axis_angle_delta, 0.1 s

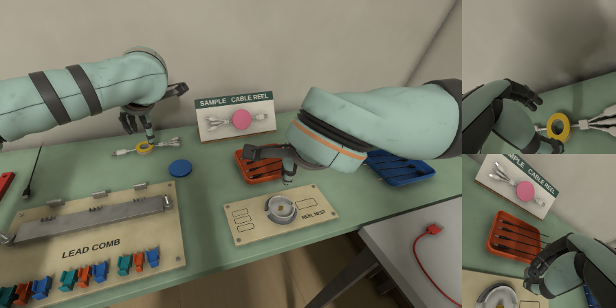R 548 -141 72, 1 1 -100, 95 -31 1, 15, tips 13 26 104, 18 55 105, 3 53 105. L 716 170 48, 1 0 -100, -67 -74 0, 57, tips 12 -4 104, 18 -74 105, 3 -74 105. Base. Camera 286 -8 368, 74 -7 -67, -7 -100 3

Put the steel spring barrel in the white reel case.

right position: -2.6 0.9 -1.3; rotation: 0.01 0.08 1.00 6.5; gripper: 0.0; thumb: 0.1 1.0 -0.3; index: 0.0 -0.7 -0.2; middle: 0.0 -0.3 -0.1
left position: 0.0 0.0 0.0; gripper: 5.8; thumb: 0.0 0.0 0.0; index: 0.0 0.0 0.0; middle: 0.0 0.0 0.0
base: 0.0 0.0 0.0
